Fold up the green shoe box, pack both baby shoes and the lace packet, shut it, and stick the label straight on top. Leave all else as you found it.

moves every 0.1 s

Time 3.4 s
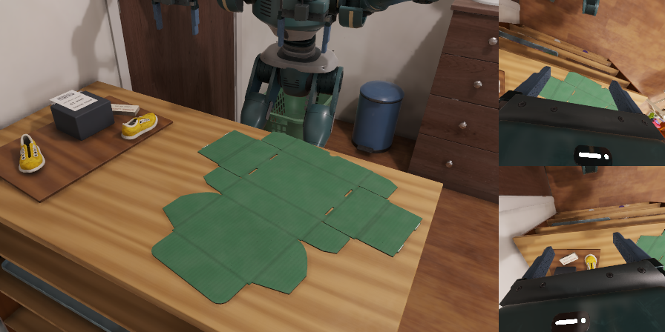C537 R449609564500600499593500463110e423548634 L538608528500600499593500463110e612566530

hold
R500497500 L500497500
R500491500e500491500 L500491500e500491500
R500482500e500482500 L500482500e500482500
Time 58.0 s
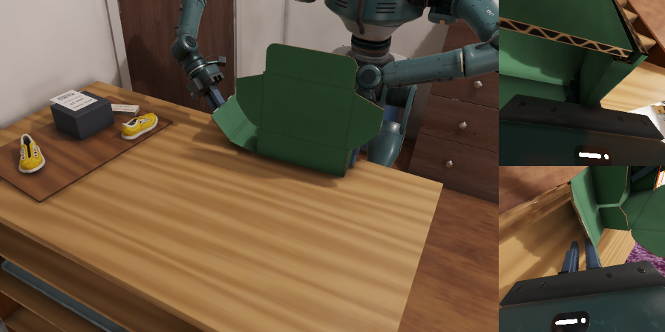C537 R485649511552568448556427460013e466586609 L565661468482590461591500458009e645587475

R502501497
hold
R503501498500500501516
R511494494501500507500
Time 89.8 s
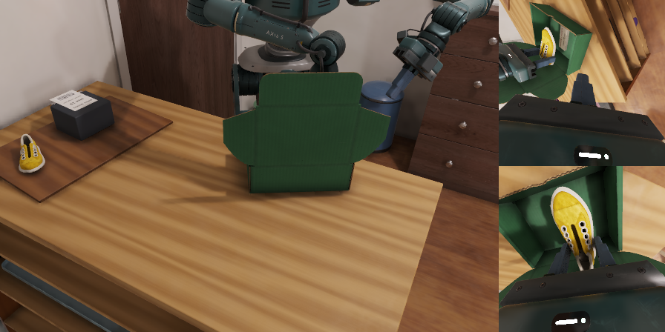C537 R545635457500600495600501503045e481571498 L588621482445577467578561511000e662583561

R511500495500498499500e511501501
hold
hold
R500500500499500500500
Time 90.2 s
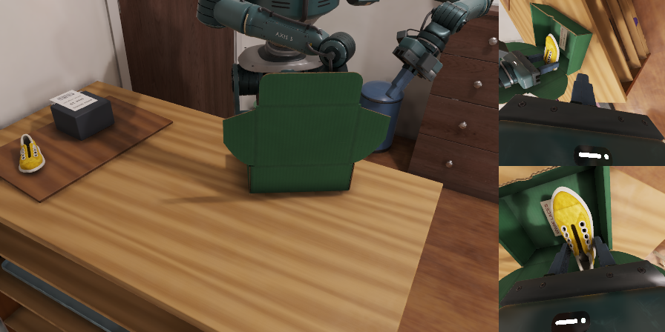C537 R548635456501600495600500505045e484571498 L588621482445577467578561510000e662583561

hold
R499509500
R499524501
R499536502
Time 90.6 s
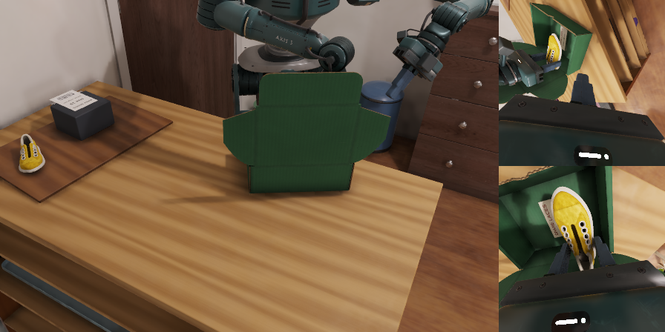C537 R548638456501600494600500505045e484574498 L588621482445576467578561510000e662583562

R500537503
R500535503
R500533502
R500528502e505512501
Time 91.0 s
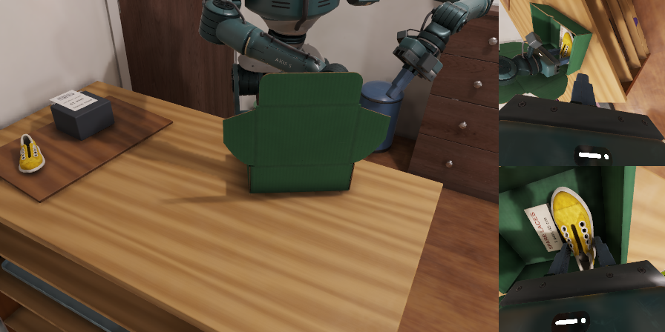C537 R548653457501600495600500505045e485582498 L588621482445576467578561510000e662583562

R500520502
R500511502500500500512
hold
hold
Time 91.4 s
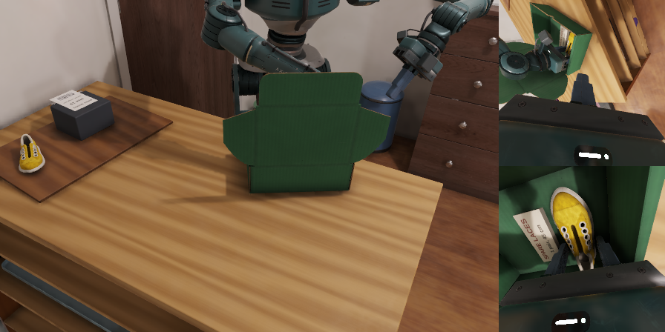C537 R548660457500600495600500505053e486584498 L588621482445576467578561510000e662583562

hold
hold
hold
R500485499
R500469499
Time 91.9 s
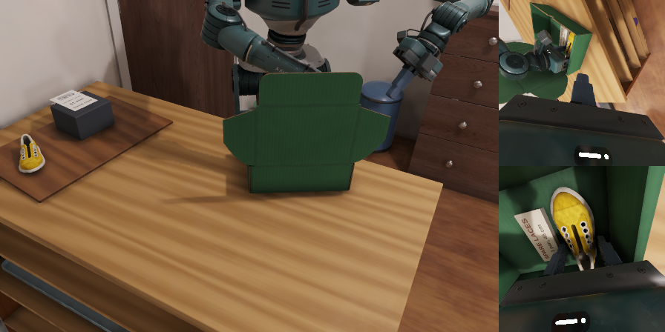C537 R548658457500600495600500505057e486583498 L588621482445576467578561510000e662583562

R500459502
R499458507
R498455514e488472499
R493456520e483470500
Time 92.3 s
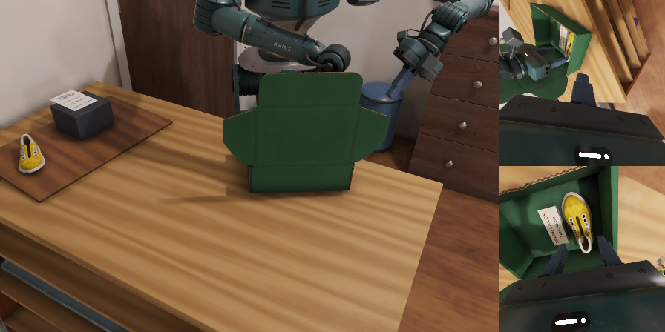C537 R547641460501600494600500505057e481574498 L588621482445576467578561510000e662583562

R477467518500499501500
R460481512501497501500
R448494506501496501500
R445499503500496501503
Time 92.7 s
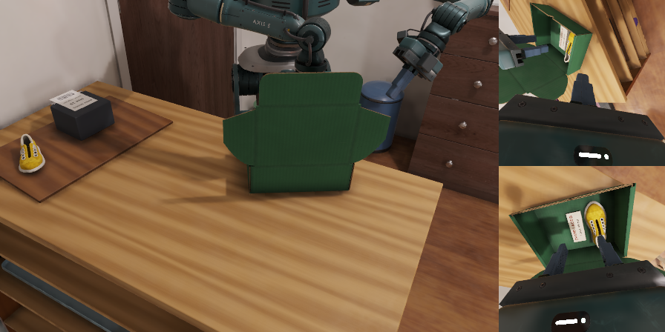C537 R536631466500600494600501508057e465567499 L588621482445576467578561510000e662583562

R444501503500496502500
R444501503500496502500e454497516
R444501502500496502500e455498519
R445501502500496501500e458499521
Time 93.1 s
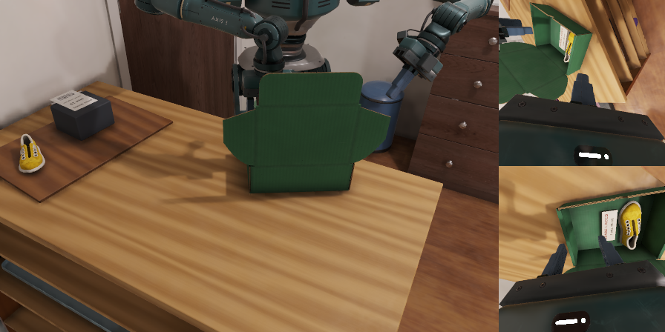C537 R510631467498600493599503514060e445567506 L588621482445576467578561510000e662583562

R445502502501496501500
R444502502501496502500
R445501502500496502503
R445500502500496502500
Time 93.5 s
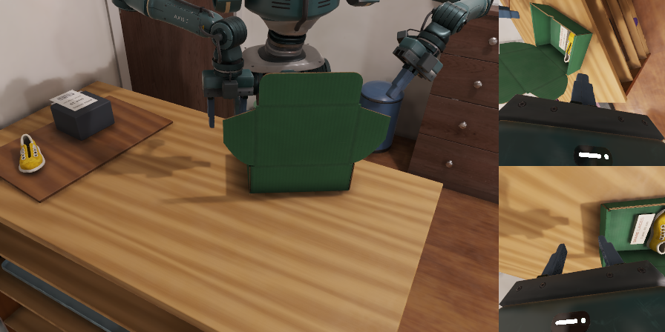C537 R487632468496600493598505520060e429568517 L588621482445576467578561510000e662583562

R444500502500496501500
R445501502500496501500e471503531
R445501502499496501500e475502530
R445501502499496502500
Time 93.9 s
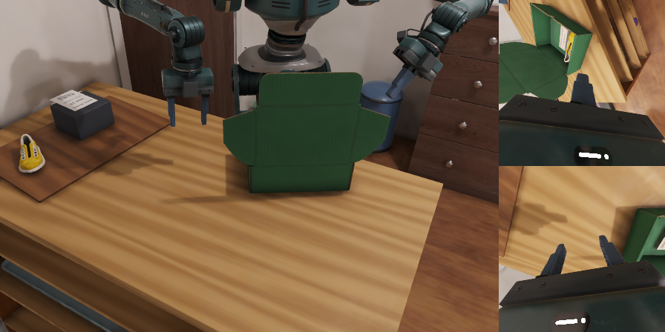C537 R467632469496600492597506525063e417570530 L588620482445576467578561510000e662583562

R444502502500496502500
R445502502500496502503
R445501502500497501500
R445501502500496501500
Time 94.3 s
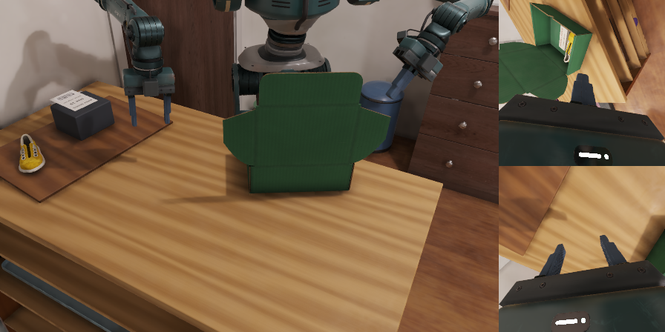C537 R441633471494599491595509531066e410572542 L588621482445576467578561510000e662583562

R444501502500496501500
R445501502499496502500
R445500502499496502500
R446500501499496502500
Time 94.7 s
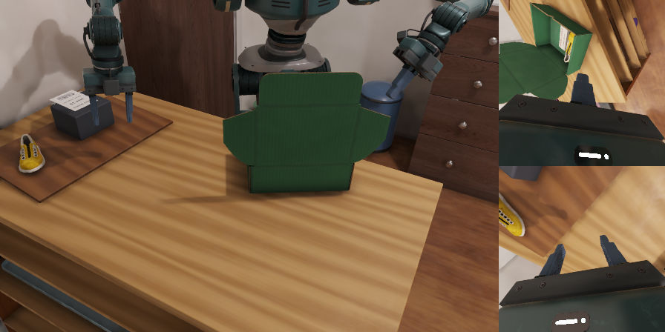C537 R418633472492599490592511537066e407574551 L588621482445576467578561510000e662583562

R445501501500496501500
R445501502500496501503
R444501502499496502500
R445501502499496502500
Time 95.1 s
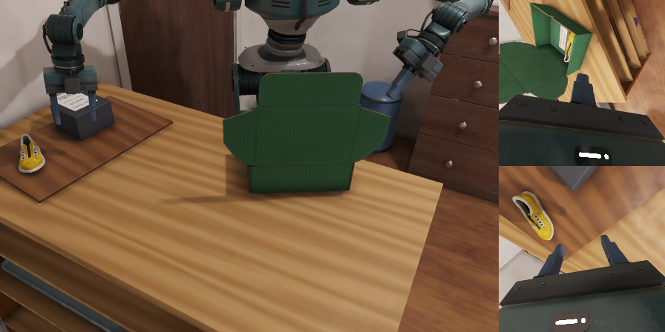C537 R395633473491599489590512542069e406575554 L588621482445576467578561510000e662583562

R445501502500496502500
R446500501500496502500
R446502501499496502500
R449507501499496502500
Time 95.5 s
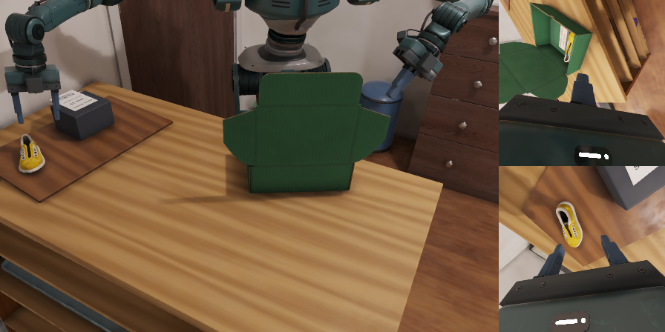C537 R375634474490599489588514546069e407575550 L588621482445576467578561510000e662583562

R465521501
R483533500e507504484 Le501500500
R495526499
hold
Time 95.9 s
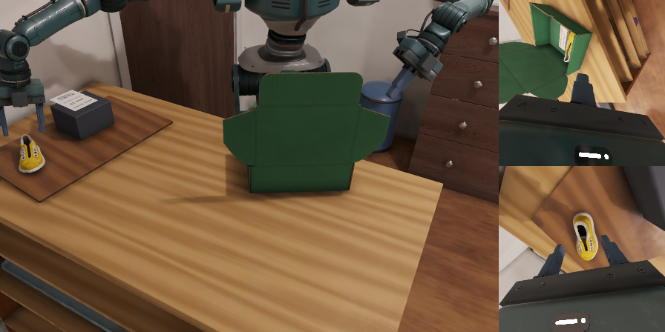C537 R362644475489599488586515548069e410576542 L588621482445577467578561510000e662583562

hold
hold
R500511498500499500500
R501521496
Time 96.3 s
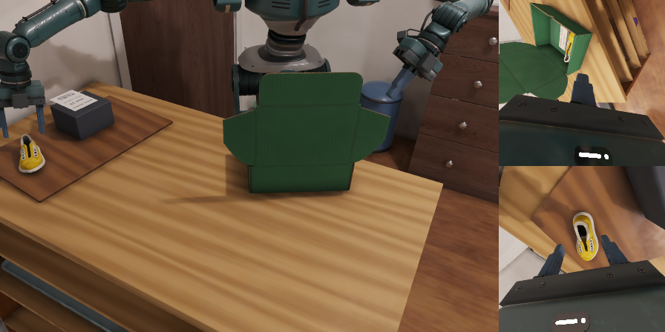C537 R362645474489599488586515549069e410577542 L588621482445576467578561510000e662582562

R501527496500499500500
R500526498
R500521500
R500514500
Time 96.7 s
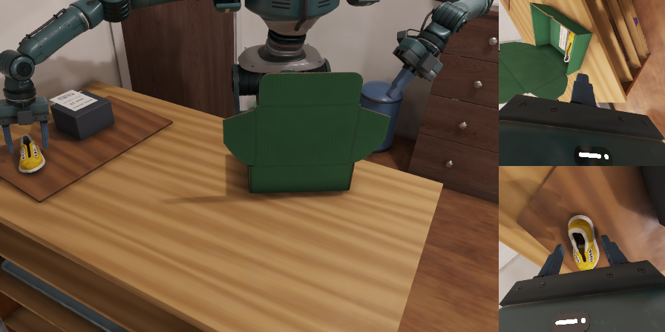C537 R363656473489599488586515549069e413581537 L588621482445576467578561510000e662583562

R500507500
hold
hold
R500499500500500500497
